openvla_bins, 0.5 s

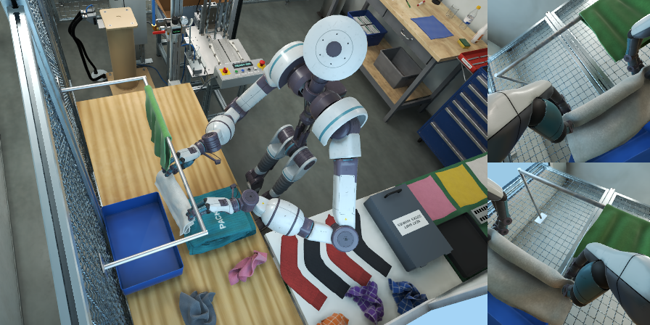R -338 47 1587, -73 67 10, -29 -18 -94, 7, tips 23 49 152, 29 76 155, 6 76 155. L -218 229 1500, -84 50 19, 38 30 88, 5, tips 22 -54 150, 29 -79 155, 6 -79 154. Base. Camera 1669, 19 -54 -82

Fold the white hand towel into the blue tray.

128 128 128 128 128 128 0 128 128 128 128 128 128 128 128 128 128 128 128 128 128 128 0 128 128 128 128 128 128 128 128 128 130 136 129
